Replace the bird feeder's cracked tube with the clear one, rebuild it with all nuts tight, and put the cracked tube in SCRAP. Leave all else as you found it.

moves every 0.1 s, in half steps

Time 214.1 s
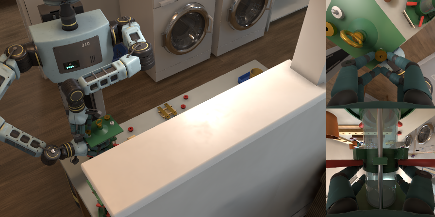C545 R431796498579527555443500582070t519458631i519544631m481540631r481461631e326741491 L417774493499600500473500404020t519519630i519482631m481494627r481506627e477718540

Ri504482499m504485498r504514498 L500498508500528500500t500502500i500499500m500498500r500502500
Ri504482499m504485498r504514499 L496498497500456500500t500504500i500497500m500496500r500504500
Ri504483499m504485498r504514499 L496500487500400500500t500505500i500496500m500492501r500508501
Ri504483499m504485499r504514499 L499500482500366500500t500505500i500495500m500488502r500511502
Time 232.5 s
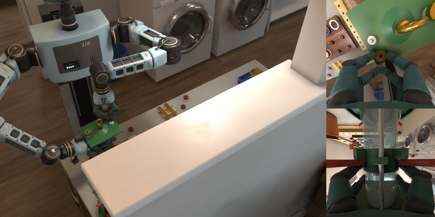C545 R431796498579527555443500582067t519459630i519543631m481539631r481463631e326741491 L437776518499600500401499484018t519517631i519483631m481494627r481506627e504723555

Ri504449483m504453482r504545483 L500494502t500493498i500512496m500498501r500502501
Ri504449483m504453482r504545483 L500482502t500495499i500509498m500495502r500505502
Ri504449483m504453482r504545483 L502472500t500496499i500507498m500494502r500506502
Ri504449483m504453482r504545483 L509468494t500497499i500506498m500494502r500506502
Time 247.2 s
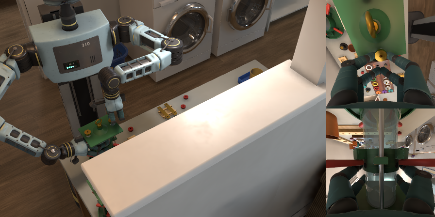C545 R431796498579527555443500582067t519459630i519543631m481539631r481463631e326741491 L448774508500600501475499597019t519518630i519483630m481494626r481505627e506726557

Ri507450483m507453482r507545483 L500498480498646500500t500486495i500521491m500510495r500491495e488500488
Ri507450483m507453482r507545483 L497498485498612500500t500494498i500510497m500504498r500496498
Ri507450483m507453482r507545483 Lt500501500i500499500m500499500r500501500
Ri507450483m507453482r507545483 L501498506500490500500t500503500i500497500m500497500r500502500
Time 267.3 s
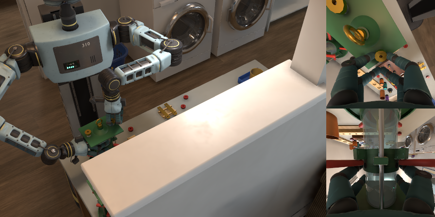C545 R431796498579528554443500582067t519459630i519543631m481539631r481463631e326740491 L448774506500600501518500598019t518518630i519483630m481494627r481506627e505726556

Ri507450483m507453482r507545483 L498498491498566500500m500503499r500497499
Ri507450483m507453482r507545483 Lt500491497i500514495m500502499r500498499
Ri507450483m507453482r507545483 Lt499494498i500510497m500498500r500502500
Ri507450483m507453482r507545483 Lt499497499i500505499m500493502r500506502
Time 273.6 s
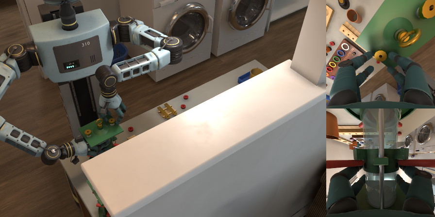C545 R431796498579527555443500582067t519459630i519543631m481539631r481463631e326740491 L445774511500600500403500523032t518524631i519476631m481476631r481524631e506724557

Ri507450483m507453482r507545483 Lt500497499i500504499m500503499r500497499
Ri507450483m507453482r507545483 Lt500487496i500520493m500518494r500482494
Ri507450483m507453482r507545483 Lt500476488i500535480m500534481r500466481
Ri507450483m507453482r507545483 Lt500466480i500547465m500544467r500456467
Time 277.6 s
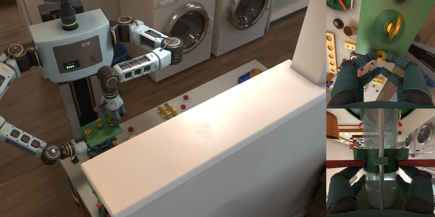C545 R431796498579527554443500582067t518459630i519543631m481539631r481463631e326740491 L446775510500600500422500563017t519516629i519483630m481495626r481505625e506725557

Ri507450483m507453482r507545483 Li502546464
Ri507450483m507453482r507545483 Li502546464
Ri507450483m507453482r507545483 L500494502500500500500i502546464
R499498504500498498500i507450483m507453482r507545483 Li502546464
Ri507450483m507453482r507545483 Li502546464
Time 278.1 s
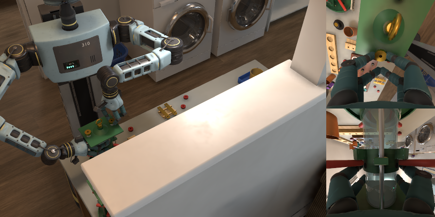C545 R431796498579527555443500582067t518459630i519543631m481539631r481463631e326740491 L446774510500600500423500564017t519516629i519483630m481495626r481505625e506725557

Ri507450483m507453482r507545483 Li502546464
Ri507450483m507453482r507545483 Li502546464
Ri507450483m507453482r507545483 L502496502500514502500i502546464
Ri507450483m507453482r507545483 L502496500500530502500i502546464
Ri507450483m507453482r507545483 L504494501500532500500i502546464
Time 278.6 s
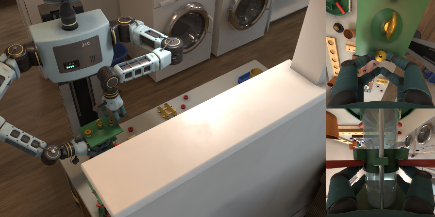C545 R431796498579527555443500582067t518459630i519543631m481539631r481463631e326740491 L447775510500600500429500571017t519516629i519483630m481495626r481505625e506725557

Ri507450483m507453482r507545483 L502494500i502546464
Ri507450483m507453482r507545483 Li502546464
Ri507450483m507453482r507545483 Li502546464
Ri507450483m507453482r507545483 Li502546464
Ri507450483m507453482r507545483 Li502546464
Ri507450483m507453482r507545483 Lt500479490i502534480m500522485r500478485
Ri507450483m507453482r507545483 Lt500495498i501509497m500506497r500494497
Ri507450483m507453482r507545483 Lt500501500i500498500m500499500r500501500
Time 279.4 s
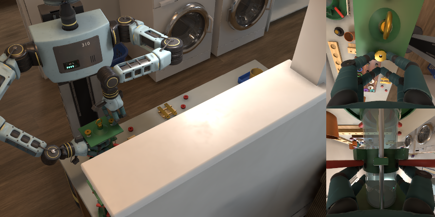C545 R431796498579527555443500582067t518459630i519543631m481539631r481463631e326740491 L447774510501600500434500575019t519518630i519482630m481494626r481505626e506725557

Ri507450483m507453482r507545483 Lt500503500i500496500m500497500r500503500
Ri507450483m507453482r507545483 L499498504498492502500t500504500i500496500m500496500r500504500
Ri507450483m507453482r507545483 L497500507498472502500
Ri507450483m507453482r507545483 L494500509500456500500i500499500
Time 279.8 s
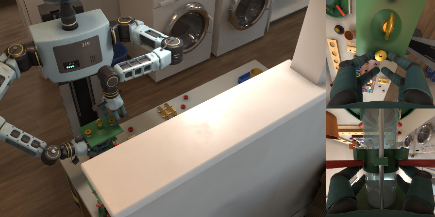C545 R431796498579527555443500582067t518459631i519543631m481539631r481463631e327740491 L447774510500600500427500569027t519522630i519478631m481490626r481509626e507725558

Ri507450483m507453482r507545483 L495500507500462500500i500499500m500491503r500509503
Ri507450483m507453482r507545483 L497498506500478500500t500501501i500498501m500489504r500511504
Ri507450483m507453482r507545483 Lm500489504r500511504
Ri507450483m507453482r507545483 Lt500501501m500492502r500508502
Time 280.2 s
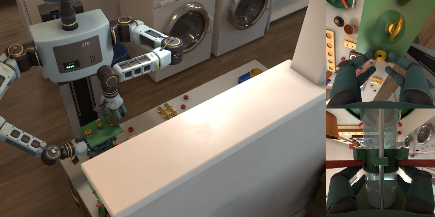C545 R431796498579527555443500582067t518459630i519543631m481539631r481463631e327740491 L446774511500600500419500558030t519523631i519477631m481480630r481519630e506725557

Ri507450483m507453482r507545483 Li500499500m500495501r500505501
Ri507450483m507453482r507545483 L500500502
Ri507450483m507453482r507545483 Lr500502501
Ri507450483m507453482r507545483
Ri507450483m507453482r507545483
Ri507450483m507453482r507545483
Ri507450483m507453482r507545483 L500500502
Ri507450483m507453482r507545483
Ri507450483m507453482r507545483
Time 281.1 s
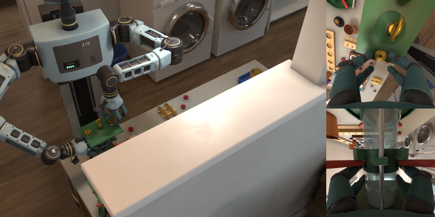C545 R431796498579527555443500582067t518459631i519543631m481539631r481463631e327740491 L446774510500600500419500558031t519524631i519476631m481477631r481524631e506725557

Ri507450483m507453482r507545483
Ri507450483m507453482r507545483
Ri507450483m507453482r507545483
Ri507450483m507453482r507545483
Ri507450483m507453482r507545483 L499500504500498500500
Ri507450483m507453482r507545483 L499500506500494500500t500498500i500503500m500501501r500497500
Ri507450483m507453482r507545483 Lt500489500i500512500m500511501r500488500
Ri507450483m507453482r507545483 Lt500491500i500510500m500509500r500490500
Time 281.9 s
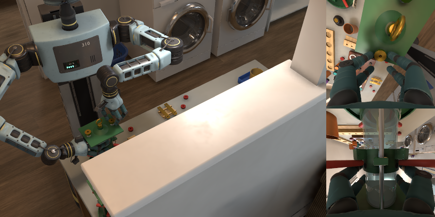C545 R431796498579527555443500582067t518459631i519543631m481539631r481463631e327740491 L446774511500600500418500557025t519520631i519479631m481479631r481521631e506725557

Ri507450483m507453482r507545483 Lt500490496i500516494m500516494r500484494
Ri507450483m507453482r507545483 Lt500480489i500533481m500529483r500471483
Ri507450483m507453482r507545483 Lt500469480i500546464m500539468r500461468
Ri507450483m507453482r507545483 Li500546464m500531474r500469473
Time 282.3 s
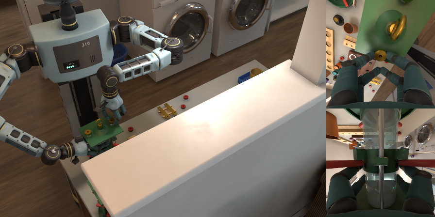C545 R431796498579527555443500582067t518459631i519543631m481539631r481463631e326740491 L446775511500600500417500556019t519517630i519482631m481495626r481505626e506725557

Ri507450483m507453482r507545483 L500498502500502500500t499467480i500547463m500532474r500468473
Ri507450483m507453482r507545483 Lt499468481r500468474
Ri507450483m507453482r507545483
Ri507450483m507453482r507545483
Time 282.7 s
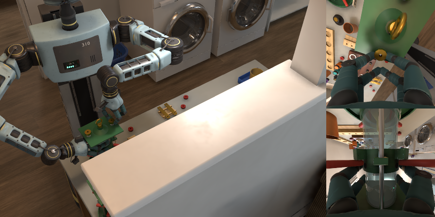C545 R431796498579527555443500582067t518459631i519543631m481539631r481463631e326740491 L446775511500600500418500557017t518516629i519483631m481495626r481504626e506725557

Ri507450483m507453482r507545483
Ri507450483m507453482r507545483
Ri507450483m507453482r507545483
Ri507450483m507453482r507545483
Ri507450483m507453482r507545483 L498498500500504500500
Ri507450483m507453482r507545483 L500498500500514500500
Ri507450483m507453482r507545483 L502498498500524502500
Ri507450483m507453482r507545483 L502498498500532502500
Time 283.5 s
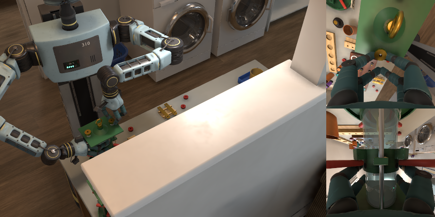C545 R431796498579527555443500582067t518459631i519543631m481539631r481463631e326740491 L447775511500600500423500564017t518516629i519483630m481495626r481504626e506725558

Ri507450483m507453482r507545483 L503498496500536502500
Ri507450483m507453482r507545483 L501498496500536500500
Ri507450483m507453482r507545483 L501498496500534500500
Ri507450483m507453482r507545483
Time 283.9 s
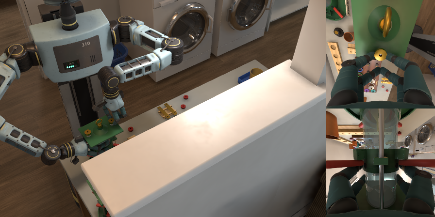C545 R431796498579527555443500582067t518459631i519543631m481539631r481463631e326740491 L447775510500600501437500578017t518516629i519483630m481495626r481504626e507726558

Ri507450483m507453482r507545483
Ri507450483m507453482r507545483
Ri507450483m507453482r507545483
Ri507450483m507453482r507545483 Lt501469482i499546463
Ri507450483m507453482r507545483 L498498502500502502500i499546463
Ri507450483m507453482r507545483 L498498498500522502500i499546463
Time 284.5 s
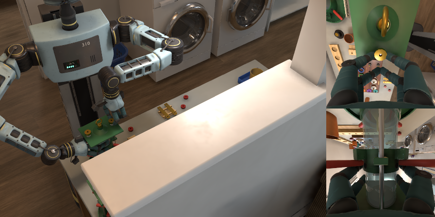C545 R431796498579527555443500582067t518459631i519543631m481539631r481463631e326740491 L448775510500600501439500579017t518516629i519483630m481495626r481504626e507726558

Ri507450483m507453482r507545483 L500496492500550500500i498546463
Ri507450483m507453482r507545483 L500496488498574500500i498546463
Ri507450483m507453482r507545483 L500496488498586500500i498546463
Ri507450483m507453482r507545483 L500498488500590502500i498546463
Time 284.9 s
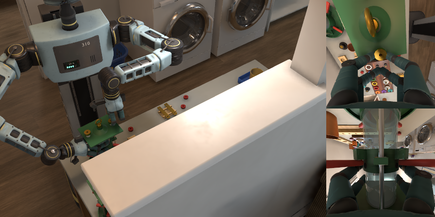C545 R431796498579527555443500582067t518459631i519543631m481539631r481463631e326740491 L448774508500600500470500595017t518516629i519483630m481495626r481504626e506726557

Ri507450483m507453482r507545483 L498498487500590500500i498546463
Ri507450483m507453482r507545483 L498498489500570500500i498546463
Ri507450483m507453482r507545483 Li498546463
Ri507450483m507453482r507545483 Li498546463
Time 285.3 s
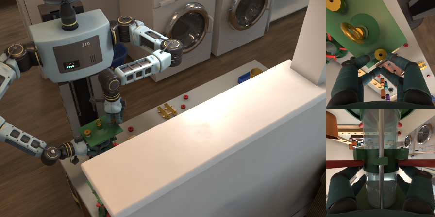C545 R431796498579527555443500582067t518459631i519543631m481539631r481463631e326740491 L448775506500600500511500599016t519516629i519483630m481495626r481504626e505727556

Ri507450483m507453482r507545483 L496498501500506502500i498546463
Ri507450483m507453482r507545483 Li498546463
Ri507450483m507453482r507545483 Li498546463
Ri507450483m507453482r507545483 Li498546463
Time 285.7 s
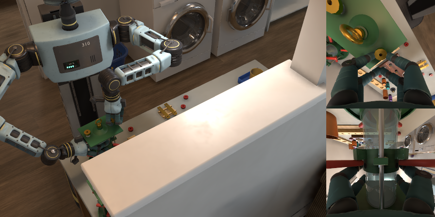C545 R431796498579527555443500582068t518459631i519543631m481539631r481463631e326740491 L448775506500600500513500599016t519516629i519484630m481495626r481504626e505727556

Ri507450483m507453482r507545483 L496496501500506500500i498546463
Ri507450483m507453482r507545483 L494496499500524500500i498546463
Ri507450483m507453482r507545483 L491496496500542500500i498546463
Ri507450483m507453482r507545483 L491496496500554500500i498546463
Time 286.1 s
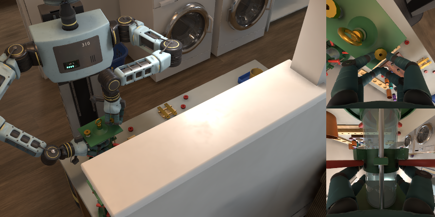C545 R431796498579527555443500582067t518459631i519543631m481539631r481463631e326740491 L448775505500600500523500597016t519516629i519483630m481495626r481504626e505727556

Ri507450483m507453482r507545483 L491498496500552500500i498546463e495494495
Ri507450483m507453482r507545483 L492498498500536500500i498546463
Ri507450483m507453482r507545483 Li498546463
Ri507450483m507453482r507545483 L496498501500508502500i498546463
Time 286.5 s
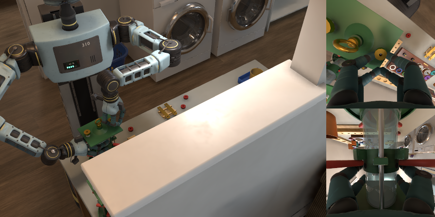C545 R431796498579527556442500582067t518459631i519543631m481539631r481463631e326740491 L447775505501600500545499590016t519516629i519484630m481495626r481504626e504726555

Ri507450483m507453482r507545483 L495498503i498546463
Ri507450483m507453482r507545483 Li498546463
Ri507450483m507453482r507545483 Lt500471485i498543468m500529477r500471477
Ri507450483m507453482r507545483 Lt500486494i499523489m500515491r500485491
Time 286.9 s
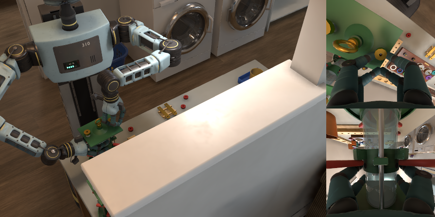C545 R431796498579527556442500582067t518459631i519543631m481539631r481463631e326740491 L447775504500600500546500589016t519516629i519484630m481495626r481504626e504726555

Ri507450483m507453482r507545483 L493496505t500501500i500499500m500499500r500501500
Ri507450483m507453482r507545483 L493496505500500500500t500502500i500497500m500498500r500502500
Ri507450483m507453482r507545483 L493496505500498500500t500503500i500496500m500496500r500504500
R502498500i507450483m507453482r507545483 L496498509500468500500t500502500i500497500m500497500r500504500
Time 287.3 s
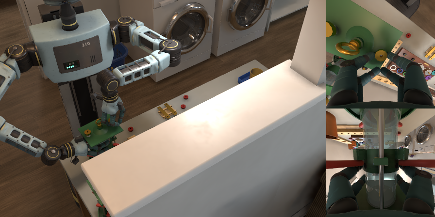C545 R431796498579527556442500582068t518459631i519543631m481539631r481463631e327740491 L447774505500600500545500589024t518521630i519480631m481492626r481507626e504726555

Ri507450483m507453482r507545483 L501498516500422500500m500497500r500503500
Ri507450483m506453482r507545483 L502500521500384500500t500501499
Ri507450483m506453482r507545483 L502500523500366500500t501500500i500498500m500493502r500508502
Ri507450483m506453482r507545483 L497500524500362500500t500501500m500490503r500510503
